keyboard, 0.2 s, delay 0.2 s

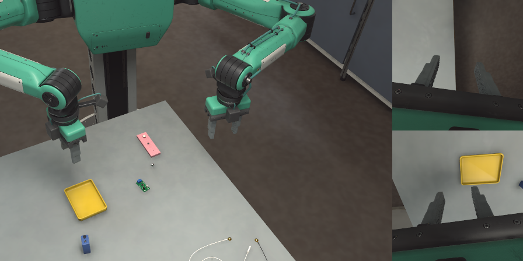R -243 889 768, 0 100 0, 62 0 -79, 46. L 153 903 884, 0 100 0, 93 0 36, 60. Camera 1030, 6 71 70, 100 -9 0

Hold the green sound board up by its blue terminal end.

R> d41 f14 w4 e19 L> a19 f6 w2
